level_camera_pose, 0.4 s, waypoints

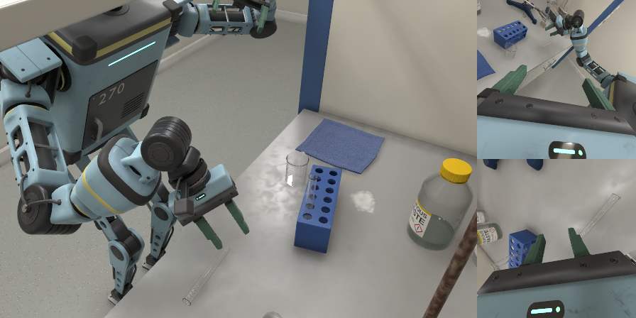R -19 568 502, 48 86 -16, -86 43 -26, 46. L -3 352 1013, -17 44 -88, -93 -36 1, 110. Camera 672, 0 62 79, 100 1 0
R495642375548586484414543474046 L499588503483544412407464501110

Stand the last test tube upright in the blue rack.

R487646367530595502405530511046
